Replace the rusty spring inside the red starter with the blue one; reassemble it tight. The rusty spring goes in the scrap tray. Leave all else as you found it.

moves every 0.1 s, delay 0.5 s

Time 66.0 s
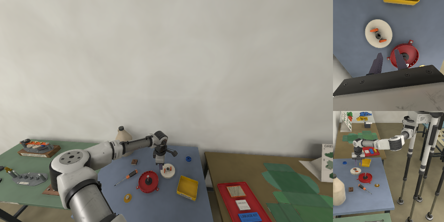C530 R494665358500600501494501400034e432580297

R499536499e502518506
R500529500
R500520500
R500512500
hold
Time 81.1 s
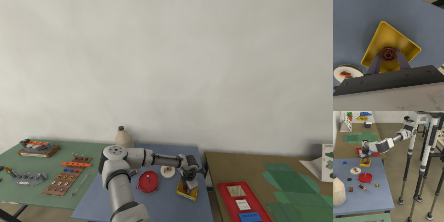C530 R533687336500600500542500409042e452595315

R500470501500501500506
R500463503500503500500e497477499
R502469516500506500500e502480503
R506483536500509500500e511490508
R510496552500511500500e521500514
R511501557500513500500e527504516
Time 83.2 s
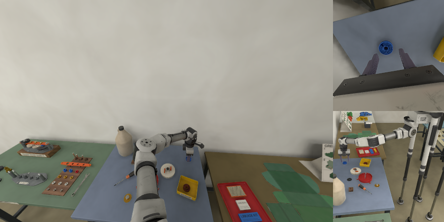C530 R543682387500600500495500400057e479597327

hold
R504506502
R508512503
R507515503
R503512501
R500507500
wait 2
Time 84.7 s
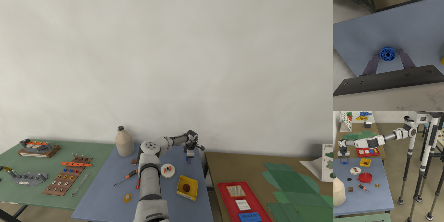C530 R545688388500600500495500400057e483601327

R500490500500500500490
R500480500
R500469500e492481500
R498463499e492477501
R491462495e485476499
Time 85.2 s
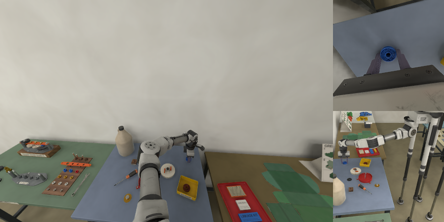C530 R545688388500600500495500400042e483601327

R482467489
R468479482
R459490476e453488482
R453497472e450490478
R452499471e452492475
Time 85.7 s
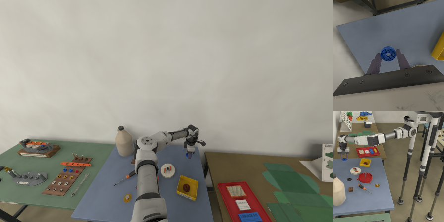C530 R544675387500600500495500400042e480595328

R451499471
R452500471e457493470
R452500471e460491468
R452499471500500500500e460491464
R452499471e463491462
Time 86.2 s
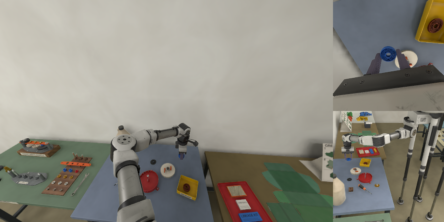C530 R526667376500600500495500400042e461586321

R452498472
R452500471
R453498473
R457500474e477493462
R464502478e482493467
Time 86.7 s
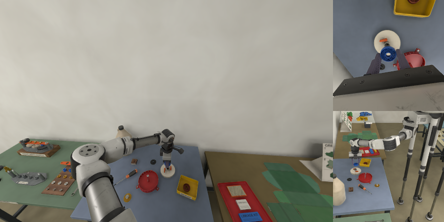C530 R501667361500600500495501400042e439583305

R477506487
R489510494
R497507499
hold
hold
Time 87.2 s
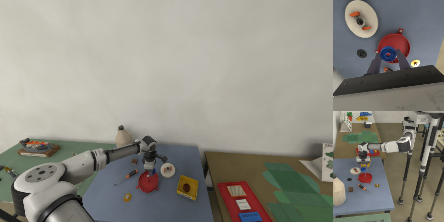C530 R478667348500600500495500400042e423579284

hold
R500501500
R499502500
R499503500
R499503500
R500504500
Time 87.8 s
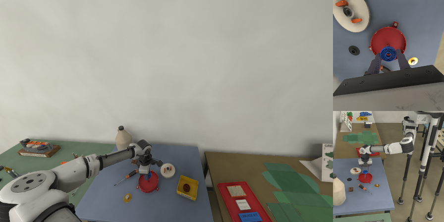C530 R474670345500600500495500400042e420580279

R500506500
R500507500
R499508500
hold
hold
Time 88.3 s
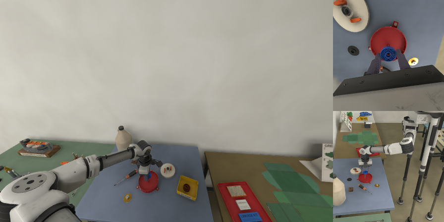C530 R473671345500600500495500400042e420580279

hold
R500513500
R500520500
R500525500
R499525500e501511504
R500526500
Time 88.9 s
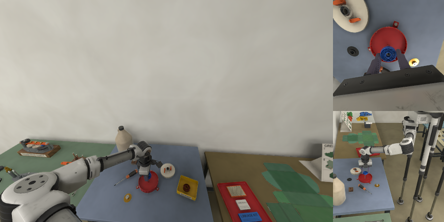C530 R473672346500600500495500400042e420582279

R500525500
R500523500
R500521500
R500518500
R500515500
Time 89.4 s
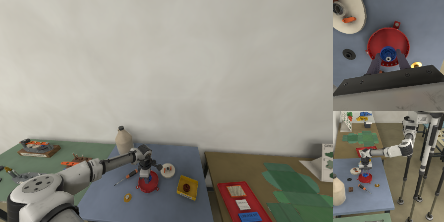C530 R473679346500600500495500400042e421585280

R500512500
hold
hold
R500505500
R500501500
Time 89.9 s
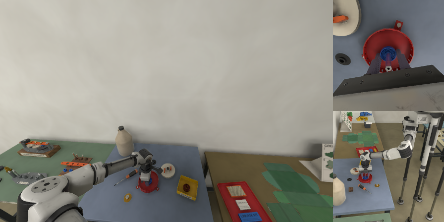C530 R473686346500600500495500400042e422590282

R500500500
hold
hold
R500500500500500500512
hold
hold
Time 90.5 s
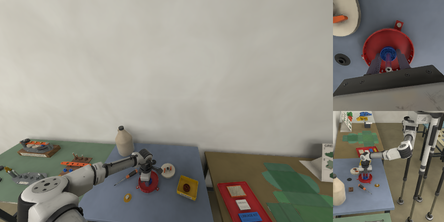C530 R473686345500600500495500400042e421590281

hold
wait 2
R500494500
R500484500e499487499
R499473500
R499466500
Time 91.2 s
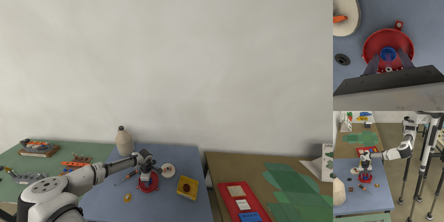C530 R473686345500600500495500400054e422590281

R500464502500500500482
R501464506
R502472519e506486510
R504486536e514496526
R506497549e520504536
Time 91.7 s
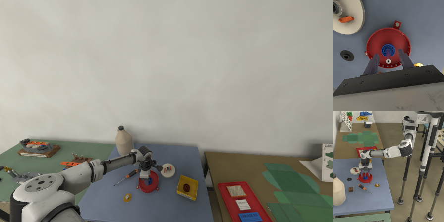C530 R473679345500600500495500400054e421586280

R506501553e523509538
R505503551e524512536
R505506548e525514534
R504514539e522516528
R503522526e516516518
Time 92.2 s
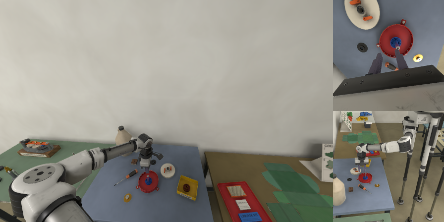C530 R474666355500600500495500400036e423579283

R501527514e510517510
R501530505e507519507
R501526502e505514504
R500522500e503511502
R499513500
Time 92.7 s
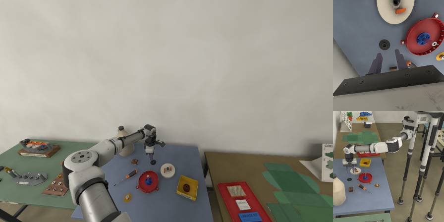C530 R477669378500600500495500400036e435585301

hold
hold
hold
R500500500
hold
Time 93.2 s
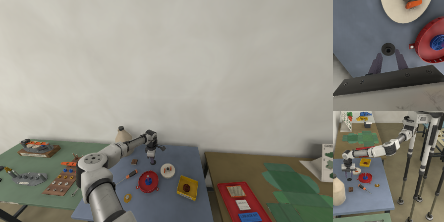C530 R477682381500600500495500400036e439593304

hold
hold
R500506500
R500512500
R500513500
R500510500
R500505500
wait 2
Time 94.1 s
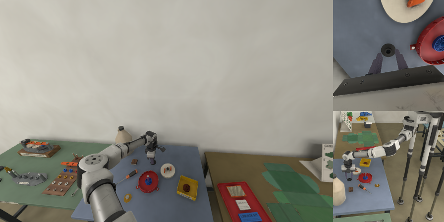C530 R477684381500600500495500400036e439594305

R500500500500500500464
hold
hold
hold
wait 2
R500495500
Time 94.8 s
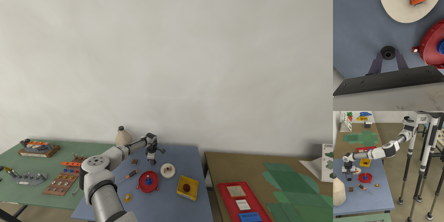C530 R477688381500600500495500400036e440597305

R500486500
R500475500e496484498
R500466500e496479499
R500463495e493477495
R499464486e487479488
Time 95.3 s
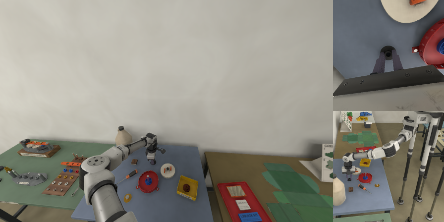C530 R477688381500600500495500400021e440597305

R497472473e482479480
R496484459e477484472
R494493449e474485465
R494498444
R495499448
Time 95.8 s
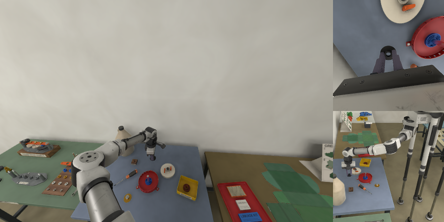C530 R477674379500600500495500400021e437590303

R496501454
R497503467e489495478
R498508481e494498488
R500509493
R500506498
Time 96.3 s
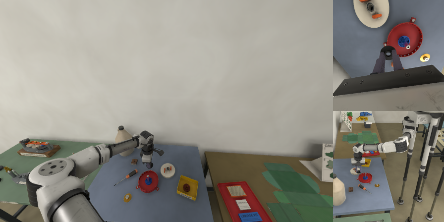C530 R475666357500600501495501400021e426580289

hold
hold
hold
hold
R500502500
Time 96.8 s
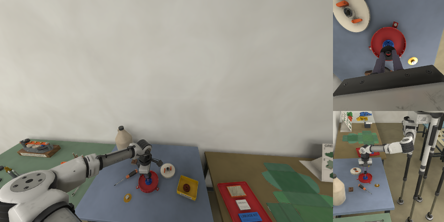C530 R474669345500600500495500400021e421579279

R500504500
R500505500
R500505500
R500504500
R500503500
hold
R500501500
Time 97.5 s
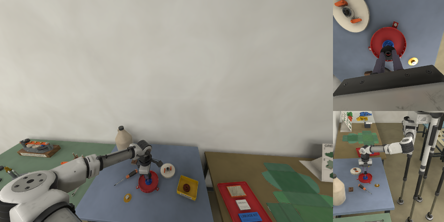C530 R474670345500600500495500400021e421580279

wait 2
R500509500
R500517500
R500523500
R500522500
R500517500
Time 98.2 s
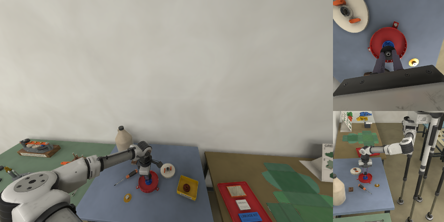C530 R474672345500600500495500400021e421581279

R500511500e501505502
R500508500e501502502
R500507500e501502502
hold
R500503500
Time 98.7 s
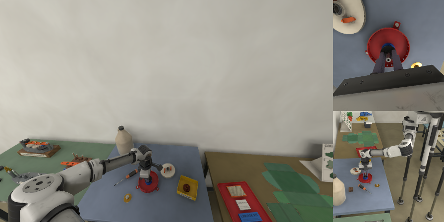C530 R474680345500600500495500400021e421586280

hold
hold
R500502500
R500501500
hold
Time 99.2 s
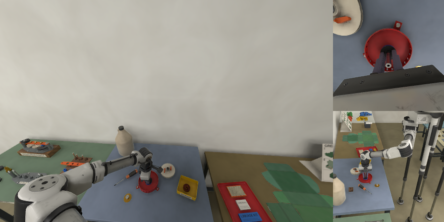C530 R473684345500600500495500400021e421588281

R500500500
hold
hold
R500500500500500500513
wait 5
R500494500
R500482500
R500469500
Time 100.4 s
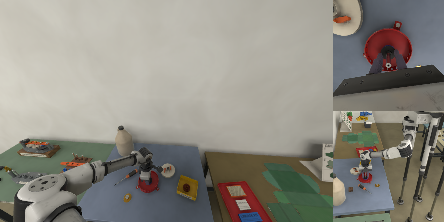C530 R473684345500600500495500400034e421588281

R499462500e498476494
R508465505500500500507
R523475514
R539487522
R546495528e526503543
R549500530e531506546
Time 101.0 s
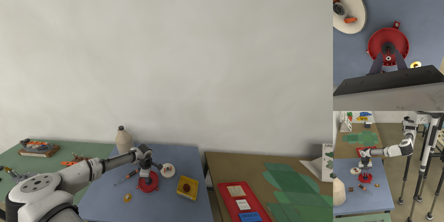C530 R474675345500600500495500400034e421584280

R548504529e533508543
R540512524e530511535
R528521516
R515523509
R507521504
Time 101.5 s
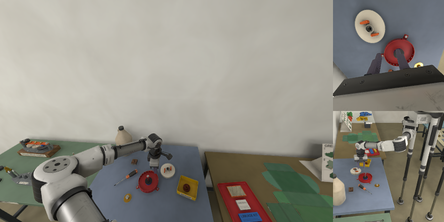C530 R489666355500600500495500400041e427580290

R502514502
R500507500
R500502500
hold
R500500500
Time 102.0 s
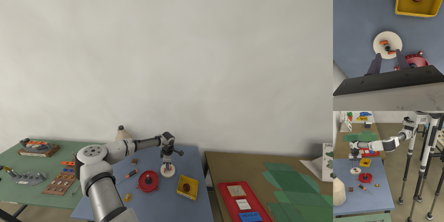C530 R504672363500600500495500400041e440585306

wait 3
R500506500
R499513500
R499517500
R500516500
R501513500
R500509500
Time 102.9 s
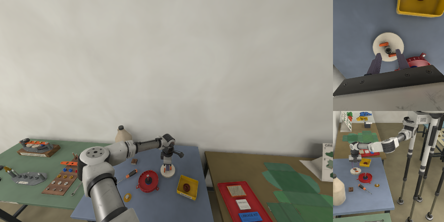C530 R505676364500600500495500400041e441587307

hold
hold
hold
R500500500500500500460
hold
